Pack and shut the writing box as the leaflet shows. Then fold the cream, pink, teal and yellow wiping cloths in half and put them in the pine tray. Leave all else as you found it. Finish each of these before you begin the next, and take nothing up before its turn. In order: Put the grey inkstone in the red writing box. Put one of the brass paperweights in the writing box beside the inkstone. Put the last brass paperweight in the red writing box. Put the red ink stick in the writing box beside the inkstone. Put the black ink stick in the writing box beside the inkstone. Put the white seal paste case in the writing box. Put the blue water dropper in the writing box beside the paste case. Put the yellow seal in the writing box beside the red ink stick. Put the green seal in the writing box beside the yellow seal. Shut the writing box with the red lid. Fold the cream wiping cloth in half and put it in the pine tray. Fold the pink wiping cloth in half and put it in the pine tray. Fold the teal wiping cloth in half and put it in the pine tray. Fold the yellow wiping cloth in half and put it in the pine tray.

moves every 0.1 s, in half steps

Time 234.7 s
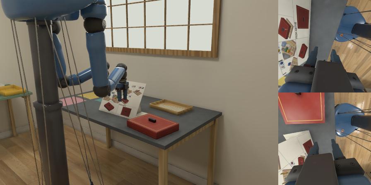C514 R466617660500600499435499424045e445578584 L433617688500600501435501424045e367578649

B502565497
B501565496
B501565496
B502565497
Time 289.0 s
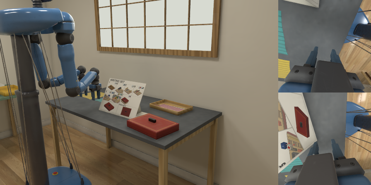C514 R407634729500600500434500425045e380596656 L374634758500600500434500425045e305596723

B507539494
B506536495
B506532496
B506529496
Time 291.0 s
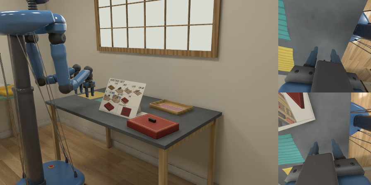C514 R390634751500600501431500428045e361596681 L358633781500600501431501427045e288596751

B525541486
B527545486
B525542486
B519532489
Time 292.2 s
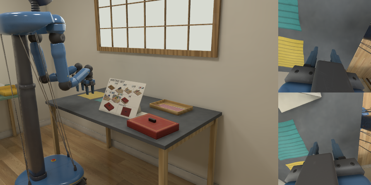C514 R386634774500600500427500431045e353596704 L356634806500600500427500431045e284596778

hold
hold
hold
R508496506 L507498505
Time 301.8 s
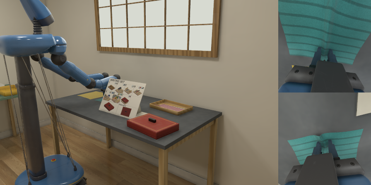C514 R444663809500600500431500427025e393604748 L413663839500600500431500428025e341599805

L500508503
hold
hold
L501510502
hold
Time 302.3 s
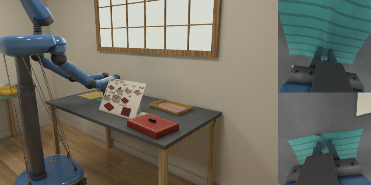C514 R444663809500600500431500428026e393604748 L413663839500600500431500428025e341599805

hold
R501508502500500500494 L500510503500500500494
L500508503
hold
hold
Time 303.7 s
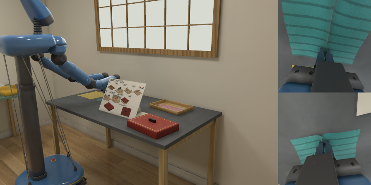C514 R444663809500600500431500427011e393604748 L413663839501600501431501428009e340600805

hold
R500508500501500502497 L498508501498500501497
R502508499501500502497 L498508501498500501505
R503506500
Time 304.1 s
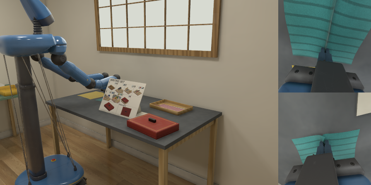C514 R444663809500600501431500427006e393604748 L413663839501600500431500428004e341599805

hold
R501506502500500500495 L498508501500500500495
hold
hold
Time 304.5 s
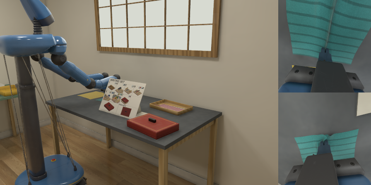C514 R444663809500600501431500427002e393604748 L413663839501600500431501428002e340599805

hold
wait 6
R502504499
R502496499e500490500 L498500501e502488499
R501486502e501476502 L498488501e500476500
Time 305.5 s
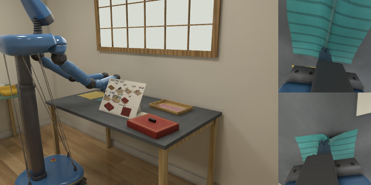C514 R444663809500600501431500427002e393604747 L413663839501600500431500428002e340599805

R501472502e501466502 L500474500e503468500
R499460498e501462502 L499460498e502462499
R500450497e500458500 L499450498e502456499
R500444497e500456500 L497444500e500456500
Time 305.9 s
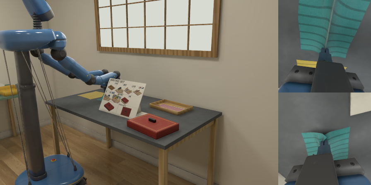C514 R445653809500600501431500427002e393595748 L413653839501600500431501428002e340591805

R500448500e501456502 L498448501e500456500
R500454500e500456503 L498454501e501456502
R500458500e501456502 L500458500e503456500
R499458498e500458500 L500458500e502456499
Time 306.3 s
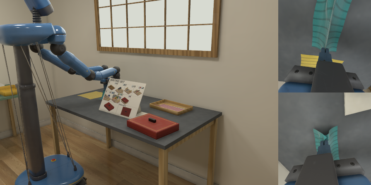C514 R445642809500600501431500427002e393585748 L413643839501600500431500428002e340581805

R499458498e500458500 L499458498e502456499
R499456498e501456502 L499456498e500456500
R500456500e501456502 L498456501e500456500
R500456500e501456502 L498456501e501456502
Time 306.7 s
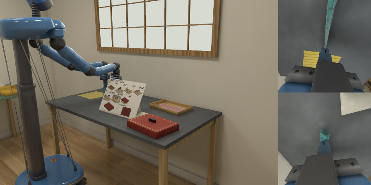C514 R444633809500600501431500427002e393576747 L413633839501600500431500428002e340571805

R500458500e501456502 L500458500e502456499
R502458499e501456502 L500458500e502456499
R500456497e501458502 L499456498e502458499
R499456498e500458500 L499454498e500458500
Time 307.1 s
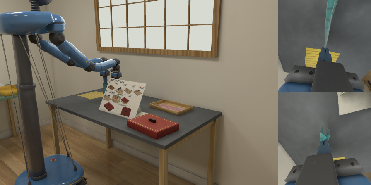C514 R445624809500600501431500427002e393566747 L413625839501600500431500428002e340562805

R499458498e501456502 L497458500e500456500
R500458500e501456502 L498458501e503454500
R500456500e501456502 L498458501e503456500
R500458500e501456502 L500458500e502456499
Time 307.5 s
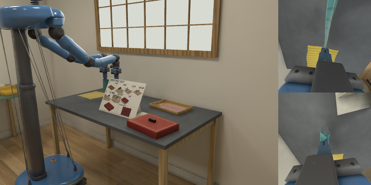C514 R445615809500600501431500427002e393556748 L413615839501600500431500428002e340552805

R500464500e501456502 L500464500e503456500
R500472497e501462502 L500472500e503460500
R500482497e500478500 L499482498e502476499
Re500494500 Le500494500
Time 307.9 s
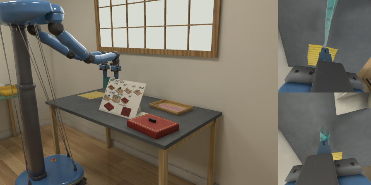C514 R445609809500600501431500427002e393549747 L413609839501600500431500428002e341544805

hold
hold
hold
R500498500 L498498501
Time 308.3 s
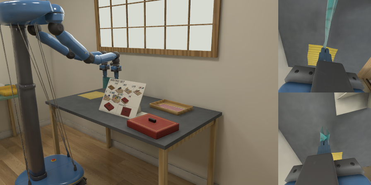C514 R445609809500600501431500427002e393549747 L413609839501600500431500428002e340544805

hold
hold
hold
hold
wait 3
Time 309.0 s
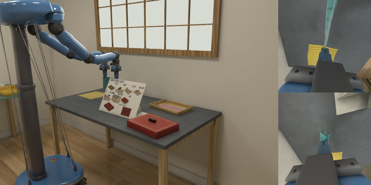C514 R445609809500600501431500427002e393549747 L413609839501600500431500428002e340544805

hold
R499498498 L497498500501500502500
R492500496499502498500 L492498496
R482502491 L482498494
R466502484497502500500 L466500487
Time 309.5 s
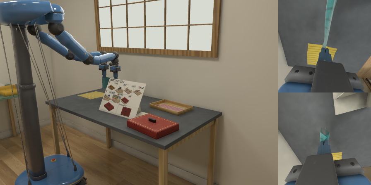C514 R442609808500600500431500428002e391551746 L411609838500600500431501428002e339547804

R451500478 L452500480
R438502471 L439502475501502502500
R432504468500502500500 L432502470
R430504464 L431504466498502501500
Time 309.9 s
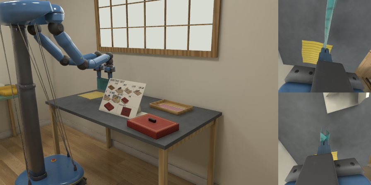C514 R428610802501600500430500429002e382561739 L397609832500600501430501428002e327559799

R431506463 L434506466498502501500
R433508462498502501500 L434508466
R434510461 L434510463500502503500
R436510459500502500500 L437510461
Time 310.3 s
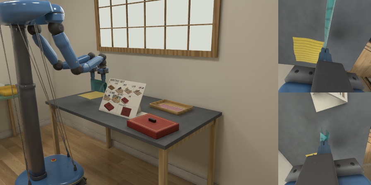C514 R413611793500600500429500430002e372569729 L383611824500600500429500429002e313569792

R435510458500502500500 L437510461500502500500
R435510458498502501500 L437510461500504500500
R436510457498502501500 L439510460
R436510457 L439510460
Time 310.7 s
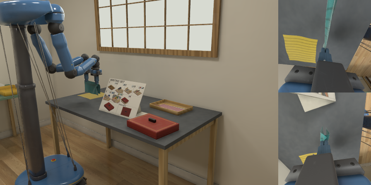C514 R399613784500600500428500431002e362575718 L369614815500600500428500431002e300575785

R439512457500502500500 L442510460
R444512460 L447510463500502500500
R452510467498502501500 L453508468
R465506477 L467506478
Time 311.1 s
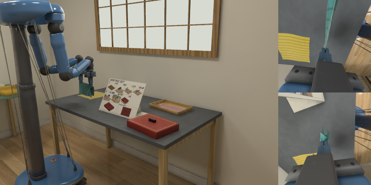C514 R388616776500600500427500432002e355578707 L358615807500600501427501431002e287578779

R480504488500502500500 L480504488500502503500
R492504496 L492502496
R499502498
R502500499
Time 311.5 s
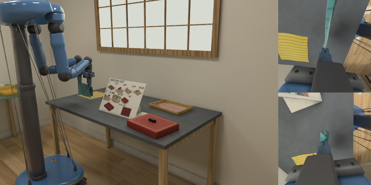C514 R386616775500600500427500432002e353578704 L356616806499600500427500432002e285578778

hold
hold
hold
B499498501
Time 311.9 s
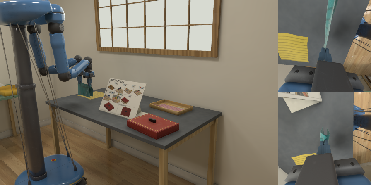C514 R386616774500600500427500432002e353578704 L356616806499600500427500432002e285578778

B498496502
B497493503
B497491503
B496490504
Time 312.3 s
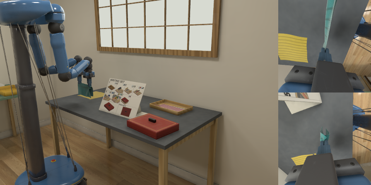C514 R387616772500600500427500431002e355578702 L357616804499600500427500431002e285578775

B495488504
B494486505
B493484506
B492483507
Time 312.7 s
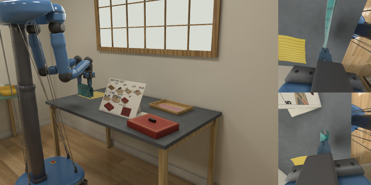C514 R388616767500600500428500430002e357578697 L358616798499600500428500430002e287578769

B492481507
B491479508
B491477509
B490476509
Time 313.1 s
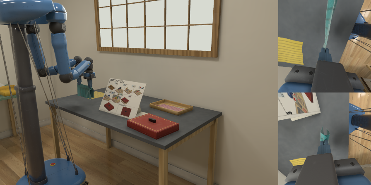C514 R391616760500600500430500428002e361578689 L359616790499600500430500428002e289578759

B489474510
B488472511
B488471511
B487470511
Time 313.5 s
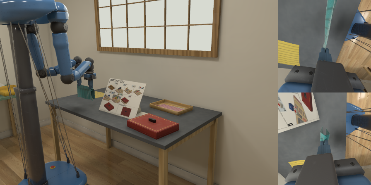C514 R394616750500600500433500426002e367578679 L362616779499600500433500426002e292578747

B486468512
B486466513
B486464514
B485463514
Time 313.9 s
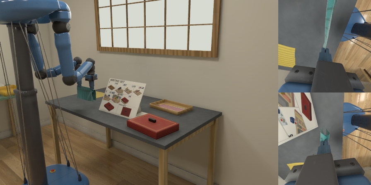C514 R399616738500600500436500423002e374578666 L365616766499600500436500423002e297578731

B484462514
B484461515
B483460516
B482459516
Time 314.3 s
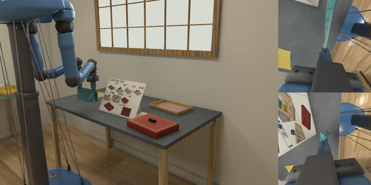C514 R405616725500600500439500421002e383578653 L370616752499600500439500420002e304578714

B482457516
B482456516
B482455517
B481455517
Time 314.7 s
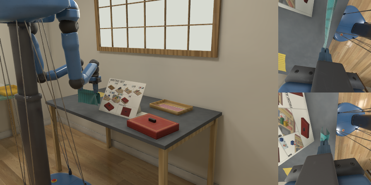C514 R412616711500600500443500418002e394578637 L376616735499600500444500417002e311578695

L500500500 B481453518
B481452518
B480452518
B480452519
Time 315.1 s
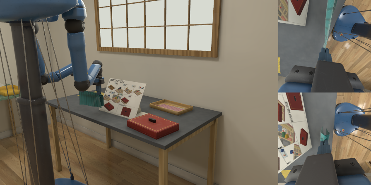C514 R421616696500600500448500415002e407578622 L384616718499600500448500414002e321578674

B480451519
B479450519
B479449519
B479449519
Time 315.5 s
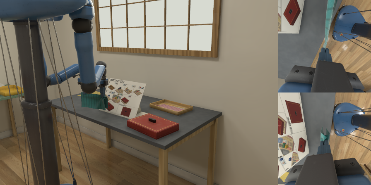C514 R430616683500600500453500412002e422578606 L391616703499600500453500412002e333578653

B479448519
B479449520
B479449520
B479448520
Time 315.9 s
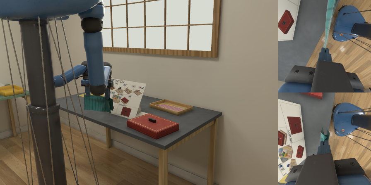C514 R442616666500600500459500409002e438578591 L402616684499600500459500409002e346578632

B479448519
B479448519
B479448520
B479449520
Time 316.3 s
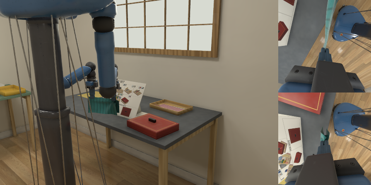C514 R455616652500600500464500407002e455578576 L414616667499600500465500406002e361578612

B479449519
B479449519
B479449520
B479450519
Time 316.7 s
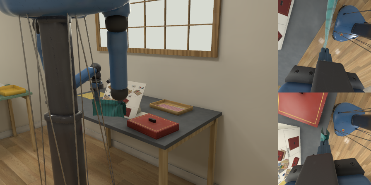C514 R466616640500600500469500405002e472578563 L424616653499600500470500405002e376578593

B479451519
B480451519
B480451518
B480452518
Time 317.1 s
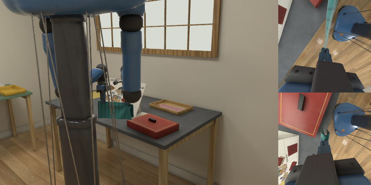C514 R481616626500600500476500403002e490578551 L438616637499600500476500403002e392578576

B481453518
B481454517
B481455517
B482456517
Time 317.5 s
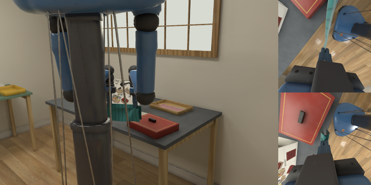C514 R494616616500600500481500402002e507578541 L451616624499600500481500402002e408578561

B483457517
B482458516
B483459515
B483460515
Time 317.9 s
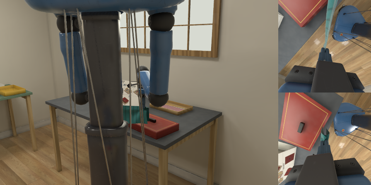C514 R504616608500600500485500401002e523578533 L461616614499600500485500401002e423578547

B484461515
B484463514
B485465513
B486466513
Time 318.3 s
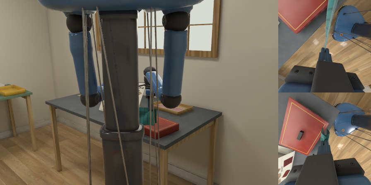C514 R517616599500600500490500401002e537578526 L474616603499600500490500400002e437578536

B487467513
B487468512
B487470511
B488472511
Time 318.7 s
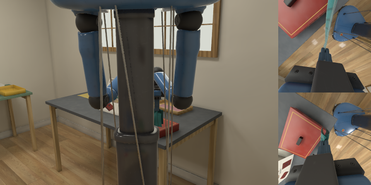C514 R526616594500600500493500400002e550578521 L482616597499600500493500400002e449578527

B489473511
B490475510
B490477509
B491478508
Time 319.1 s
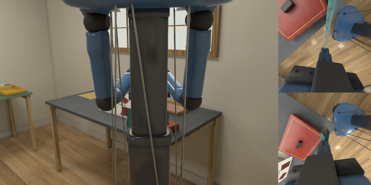C514 R534616589500600500497500400002e560578517 L491616590499600500497500400002e459578521

B491480507
B492482507
B493484506
B494485506
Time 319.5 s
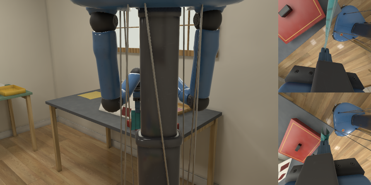C514 R540616586500600500498500400002e568578515 L496616587499600500499500400002e467578516

B495487505
B495489504
B496491503
B497493503
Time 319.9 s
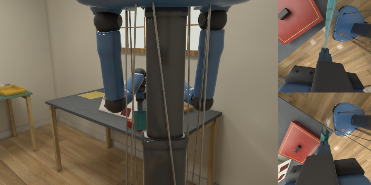C514 R544616584500600500500500400002e572578513 L500616584499600500500500400002e472578513

B498495502
B498497501
hold
hold
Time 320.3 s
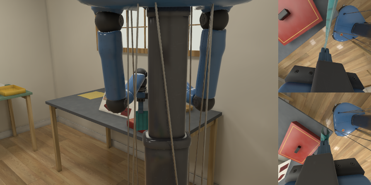C514 R544616584500600500500500400002e574578513 L501616584499600500500500400002e473578512

hold
hold
B501495504
B502488509
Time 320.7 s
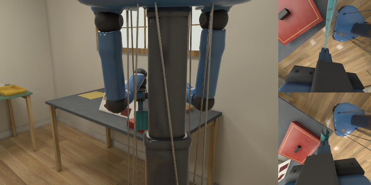C514 R544616584500600500501500400002e574578513 L501616584500600500501500400002e473578512

B504481515
B505474521
B507467526
B508462531
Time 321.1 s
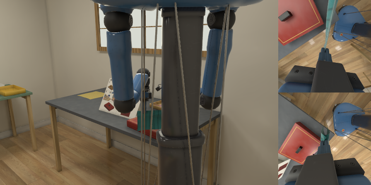C514 R549616587500600500507500400002e583578518 L505616584500600500507500400002e483578511

B510457535
B511452539
B512447543
B513443547
